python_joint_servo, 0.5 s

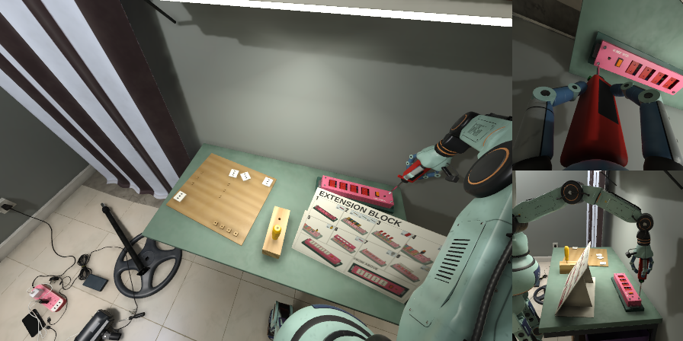R joints 22 54 56 4 62 -104, 633 -248 213, 8 0 -100, 17 99 1, 41, tips 0 -26 145, 20 18 145, -31 10 145. Torso joints 319. Base. Camera 40 231 803, 58 17 -79, 29 -96 0
arm.servo_j([0.384, 0.950, 0.980, 0.065, 1.074, -1.812])
arm.gripper.move(0.041)
arm.move_thumb(0.000, -0.026, 0.145)
arm.move_index(0.020, 0.018, 0.145)
arm.move_middle(-0.031, 0.010, 0.145)
torso.move(0.319)
base.move(0.000, 0.000, 0.000)

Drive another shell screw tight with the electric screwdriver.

arm.servo_j([0.386, 0.946, 0.995, 0.065, 1.063, -1.815])
arm.gripper.move(0.025)
arm.move_thumb(0.000, -0.009, 0.137)
arm.move_index(-0.008, 0.002, 0.127)
arm.move_middle(0.008, -0.001, 0.124)
